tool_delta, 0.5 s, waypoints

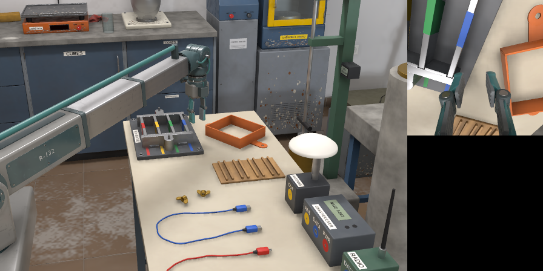R -21 709 1660, 0 100 0, 81 0 58, 32. Base. Camera 804, 0 43 90, 100 0 0

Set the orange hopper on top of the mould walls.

R441570524499500478500 B500500500
